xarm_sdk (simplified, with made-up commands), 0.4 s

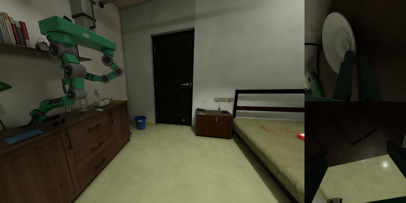R 330 1 1066, 0 0 -100, 0 -100 0, 104. L 468 311 820, 67 30 -68, -62 -28 -73, 10. Base. Camera -849 848 1169, 30 -93 -21, -95 -30 -5
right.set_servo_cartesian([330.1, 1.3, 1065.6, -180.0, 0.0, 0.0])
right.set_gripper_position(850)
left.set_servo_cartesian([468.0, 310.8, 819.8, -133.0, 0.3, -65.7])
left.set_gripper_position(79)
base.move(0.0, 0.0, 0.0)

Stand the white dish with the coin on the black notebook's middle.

right.set_servo_cartesian([329.8, 1.4, 1065.5, -180.0, 0.0, 0.0])
left.set_servo_cartesian([468.8, 310.4, 887.9, -131.2, 0.0, -65.7])
left.set_gripper_position(0)
